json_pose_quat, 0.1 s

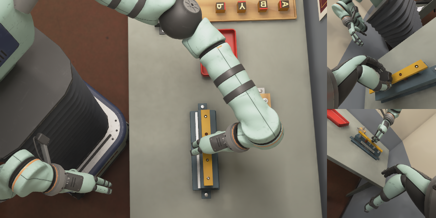R 331 -41 144, 0 0 -100, 91 42 0, 81, tips 13 -10 103, 18 89 104, 3 90 105. L 497 205 110, 0 0 -100, 55 83 0, 31, tips 13 -17 105, 20 -61 105, 5 -61 105. Base. Camera 492 39 1223, -12 15 -98, 78 63 0
{"right": {"position": [0.331, -0.041, 0.144], "rotation": [0.002, -0.536, -0.844, 0.000], "gripper": 0.081, "thumb": [0.013, -0.010, 0.103], "index": [0.018, 0.089, 0.104], "middle": [0.003, 0.090, 0.105]}, "left": {"position": [0.497, 0.205, 0.110], "rotation": [0.001, -0.288, -0.958, 0.002], "gripper": 0.031, "thumb": [0.013, -0.017, 0.105], "index": [0.020, -0.061, 0.105], "middle": [0.005, -0.061, 0.105]}, "base": [0.000, 0.000, 0.000]}

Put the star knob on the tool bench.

{"right": {"position": [0.331, -0.041, 0.145]}, "left": {"position": [0.496, 0.205, 0.110], "rotation": [0.000, -0.300, -0.954, 0.000], "gripper": 0.016, "thumb": [0.013, -0.024, 0.103], "index": [0.019, -0.055, 0.104], "middle": [0.005, -0.056, 0.104]}}
